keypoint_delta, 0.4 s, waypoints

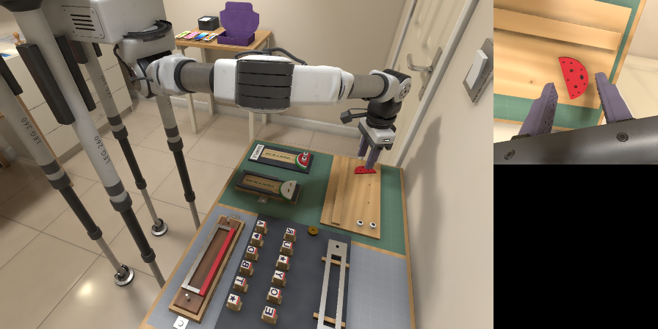R 333 510 595, 0 100 0, -5 0 100, 45. Base. Camera 563, -2 66 75, 100 3 0

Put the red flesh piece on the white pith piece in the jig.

R501533500501501504502501495 B500500500
